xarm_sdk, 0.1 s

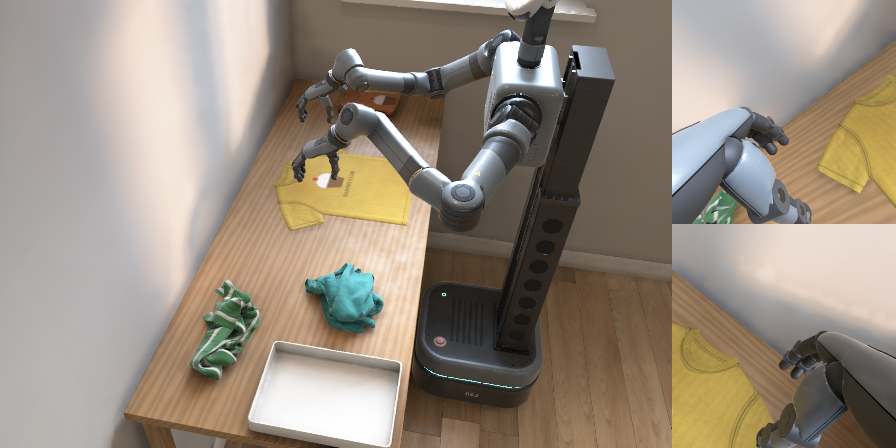R 658 -112 156, 0 0 -100, 100 2 0, 72, tips 17 2 124, 28 91 125, 6 90 125, -17 91 121. L 567 262 218, 0 0 -100, -100 -1 0, 72, tips 17 -3 124, 28 -92 125, 6 -91 124, -17 -91 121. Base. Camera 265 1555 1208, 14 -73 -66, -98 -20 1
right.set_servo_cartesian([658.1, -112.2, 156.0, -179.7, -0.2, 91.0])
right.set_gripper_position(639)
right.move_thumb(17.2, 2.1, 123.7)
right.move_index(27.6, 91.1, 124.6)
right.move_middle(5.6, 90.5, 124.5)
right.move_ring(-16.5, 90.6, 120.9)
left.set_servo_cartesian([566.7, 262.1, 217.6, 179.8, 0.3, -89.4])
left.set_gripper_position(641)
left.move_thumb(17.3, -2.7, 123.7)
left.move_index(27.7, -92.4, 124.9)
left.move_middle(5.6, -90.8, 124.5)
left.move_ring(-16.5, -90.5, 120.9)
base.move(0.0, 0.0, 0.0)

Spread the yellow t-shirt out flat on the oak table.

right.set_servo_cartesian([664.4, -111.9, 147.9, -179.8, -0.2, 91.0])
right.set_gripper_position(467)
right.move_thumb(17.2, 21.1, 123.7)
right.move_index(26.6, 82.1, 125.6)
right.move_middle(5.6, 84.5, 124.5)
right.move_ring(-16.6, 88.0, 120.9)
left.set_servo_cartesian([588.6, 241.0, 196.4, 180.1, 0.2, -89.5])
left.set_gripper_position(594)
left.move_thumb(17.3, -5.1, 123.6)
left.move_index(27.9, -89.2, 124.8)
left.move_middle(5.6, -88.5, 124.5)
left.move_ring(-16.5, -88.5, 120.9)
